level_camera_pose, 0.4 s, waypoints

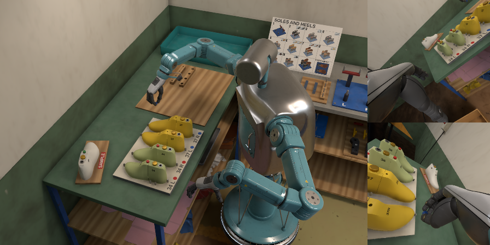R -177 1274 1557, 0 100 0, -82 0 -58, 5, tips 15 37 123, 23 58 125, 6 57 125. L 51 1249 936, 0 100 0, 96 0 -28, 96, tips 15 12 123, 21 -106 124, 4 -106 125. Base. Camera 2246, -2 67 74, 100 3 0
R456819639500600500418500442005t500500500i500500500m500500500 L513812484500600500596500472096t500500500i500500500m500500500 B500500500

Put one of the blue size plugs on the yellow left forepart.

R465819615500600500427500432000t499507498i499497499m500496498
